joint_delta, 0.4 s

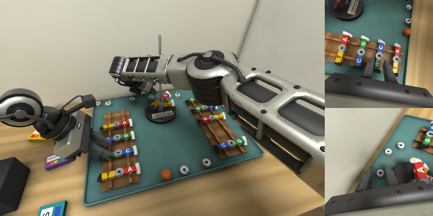R joints 89 -9 -114 37 -112 77 98, 652 -76 58, 46 -45 -77, -70 -71 0, 34. L joints 109 47 -124 119 -71 38 -31, 385 89 69, 3 -51 -86, -100 -5 0, 26. Torso joints 328. Base. Head -12 42. Camera 122 -18 428, 73 -16 -66, -21 -98 0

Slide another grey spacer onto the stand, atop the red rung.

R483491496477496488497500 L500500500499500500499500 B500500500
